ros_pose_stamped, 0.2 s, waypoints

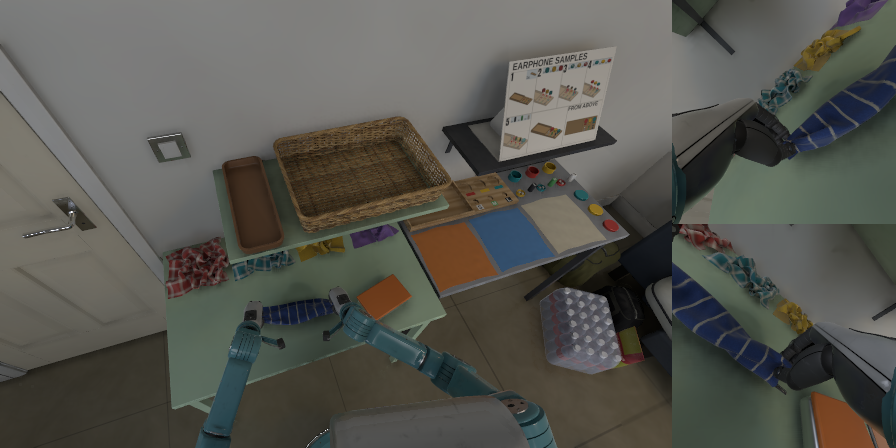R 524 -75 57, 13 2 -99, 99 -6 13, 0, tips 15 45 122, 21 57 125, 4 53 124. L 553 163 58, 13 -5 -99, -98 13 -14, 0, tips 16 -43 123, 20 -59 125, 5 -57 125. Base. Camera 156 110 1095, 53 -23 -81, -32 -95 6
right_pose: {position: {x: 0.5238, y: -0.0754, z: 0.0565}, orientation: {x: 0.727, y: 0.684, z: 0.055, w: 0.035}}
right_gripper: {position: 0.0000}
right_thumb: {thumb_x: 0.0154, thumb_y: 0.0448, thumb_z: 0.1219}
right_index: {index_x: 0.0207, index_y: 0.0567, index_z: 0.1252}
right_middle: {middle_x: 0.0041, middle_y: 0.0530, middle_z: 0.1238}
left_pose: {position: {x: 0.5533, y: 0.1631, z: 0.0575}, orientation: {x: -0.657, y: 0.750, z: -0.063, w: 0.032}}
left_gripper: {position: 0.0001}
left_thumb: {thumb_x: 0.0162, thumb_y: -0.0429, thumb_z: 0.1227}
left_index: {index_x: 0.0203, index_y: -0.0587, index_z: 0.1250}
left_middle: {middle_x: 0.0045, middle_y: -0.0574, middle_z: 0.1247}
base: {forward: 0.0000, left: 0.0000, turn_left: 0.000}

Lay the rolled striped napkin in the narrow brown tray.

right_pose: {position: {x: 0.5235, y: -0.0741, z: 0.0666}, orientation: {x: 0.720, y: 0.690, z: 0.060, w: 0.042}}
right_gripper: {position: 0.0003}
right_thumb: {thumb_x: 0.0176, thumb_y: 0.0606, thumb_z: 0.1148}
right_index: {index_x: 0.0198, index_y: 0.0417, index_z: 0.1191}
right_middle: {middle_x: 0.0046, middle_y: 0.0493, middle_z: 0.1222}
left_pose: {position: {x: 0.5502, y: 0.1654, z: 0.0676}, orientation: {x: -0.660, y: 0.747, z: -0.068, w: 0.040}}
left_gripper: {position: 0.0000}
left_thumb: {thumb_x: 0.0174, thumb_y: -0.0610, thumb_z: 0.1147}
left_index: {index_x: 0.0206, index_y: -0.0455, index_z: 0.1194}
left_middle: {middle_x: 0.0047, middle_y: -0.0509, middle_z: 0.1218}
